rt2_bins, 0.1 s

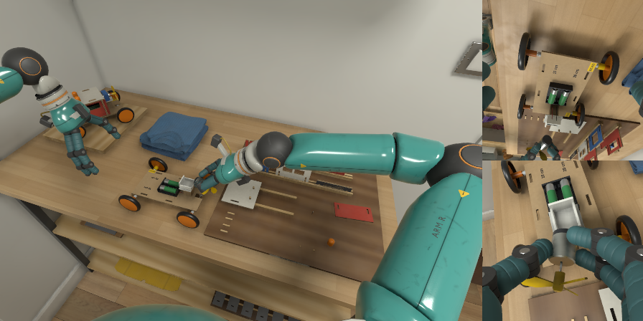R 484 3 126, 24 68 -69, 89 -44 -13, 14, tips 0 -17 145, 12 12 145, -12 17 146. L 538 267 164, -3 -34 -94, 100 -8 0, 120, tips 0 69 145, 12 -68 146, -12 -68 146. Base. Camera 63 -92 621, 71 0 -71, 3 -100 3

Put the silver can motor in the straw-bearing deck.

0 131 135 128 130 112 142 254 128 128 128 128 128 128 128 128 128 128 128 128 128 128 128 14 128 128 128 128 128 128 128 128 128 128 128 128
